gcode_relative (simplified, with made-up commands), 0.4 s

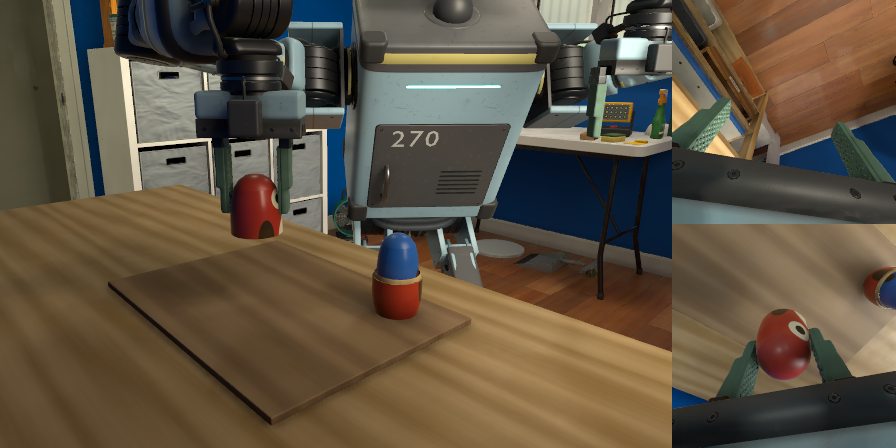R 564 -324 141, 0 0 -100, 11 99 0, 53. L 411 203 203, 0 0 -100, 0 100 0, 110. Base. Camera 1144 -267 281, -96 6 -28, 6 100 0

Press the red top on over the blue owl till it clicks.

T1 G91 G1 X6.3 Y83.9 Z21.9 A0.0 B-0.1 C20.4 S42.9
